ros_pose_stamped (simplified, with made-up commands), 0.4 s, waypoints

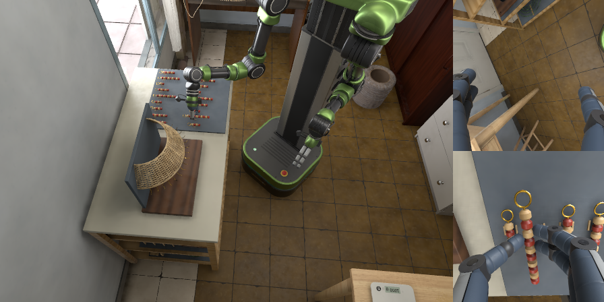R 512 -302 53, 4 1 -100, -76 -65 -4, 10, tips 0 -13 145, 12 13 146, -12 14 146. L 300 252 22, 52 7 -85, -84 -11 -53, 126, tips 0 75 145, 12 -74 147, -12 -74 146. Base. Camera 1078 499 1340, -36 -36 -86, -71 71 0
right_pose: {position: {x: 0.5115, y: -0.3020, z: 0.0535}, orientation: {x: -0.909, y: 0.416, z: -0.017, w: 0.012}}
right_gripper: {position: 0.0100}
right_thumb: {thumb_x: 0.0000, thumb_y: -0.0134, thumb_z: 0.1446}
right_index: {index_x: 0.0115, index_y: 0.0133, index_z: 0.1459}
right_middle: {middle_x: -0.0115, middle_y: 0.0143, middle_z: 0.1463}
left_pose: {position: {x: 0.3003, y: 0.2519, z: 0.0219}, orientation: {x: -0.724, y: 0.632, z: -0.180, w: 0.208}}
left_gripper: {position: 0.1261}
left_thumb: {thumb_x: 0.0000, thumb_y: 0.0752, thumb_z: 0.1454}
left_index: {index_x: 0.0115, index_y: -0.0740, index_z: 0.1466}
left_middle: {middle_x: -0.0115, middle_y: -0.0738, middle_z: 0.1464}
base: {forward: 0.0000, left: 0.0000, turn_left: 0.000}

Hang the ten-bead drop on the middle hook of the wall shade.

right_pose: {position: {x: 0.5328, y: -0.2809, z: 0.0835}, orientation: {x: -0.905, y: 0.392, z: -0.155, w: 0.062}}
right_gripper: {position: 0.0000}
right_thumb: {thumb_x: 0.0000, thumb_y: -0.0115, thumb_z: 0.1446}
right_index: {index_x: 0.0115, index_y: 0.0100, index_z: 0.1450}
right_middle: {middle_x: -0.0115, middle_y: 0.0123, middle_z: 0.1453}
left_pose: {position: {x: 0.2999, y: 0.2518, z: 0.0224}, orientation: {x: -0.724, y: 0.632, z: -0.180, w: 0.208}}
left_middle: {middle_x: -0.0115, middle_y: -0.0740, middle_z: 0.1466}
base: {forward: 0.0001, left: -0.0001, turn_left: 0.001}
